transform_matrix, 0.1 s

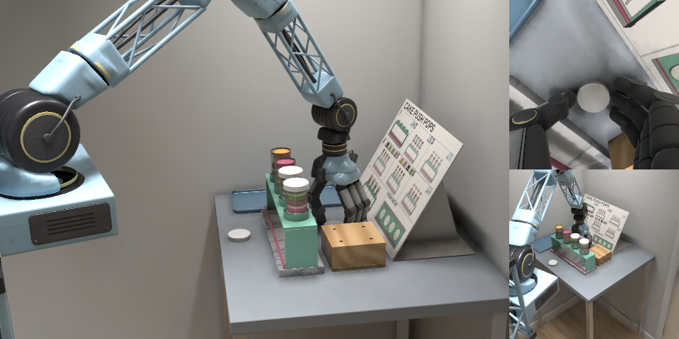R 753 159 24, 0 0 -100, 49 -87 0, 57, tips 0 -41 176, 30 39 178, 0 40 178, -30 39 178. Base. Camera -34 -1367 761, 34 88 -33, 93 -37 -4
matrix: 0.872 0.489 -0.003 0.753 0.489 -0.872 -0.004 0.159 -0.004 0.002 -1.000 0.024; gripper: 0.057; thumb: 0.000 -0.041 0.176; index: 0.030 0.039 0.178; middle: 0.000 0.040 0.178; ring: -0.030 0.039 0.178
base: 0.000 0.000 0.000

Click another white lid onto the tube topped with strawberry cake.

matrix: 0.871 0.492 -0.004 0.751 0.492 -0.871 -0.001 0.160 -0.004 -0.001 -1.000 0.019; gripper: 0.040; thumb: 0.000 -0.036 0.176; index: 0.030 0.034 0.178; middle: 0.000 0.035 0.178; ring: -0.030 0.034 0.178
